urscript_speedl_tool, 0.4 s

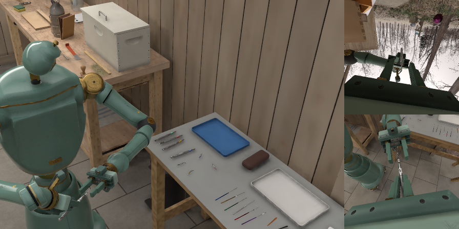R -323 1050 959, 40 74 55, 89 -18 -41, 9. L -289 1064 1027, -43 -10 -90, 90 -15 -42, 40. Camera 1291, 1 57 82, 100 -2 0

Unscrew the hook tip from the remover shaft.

speedl(in_tool([0.000, 0.000, 0.000, 0.00, 0.00, 0.00]), a=5) # right
rq_move(255) # right
speedl(in_tool([0.000, -0.001, -0.001, 0.01, -0.02, 2.09]), a=5) # left
rq_move(163) # left
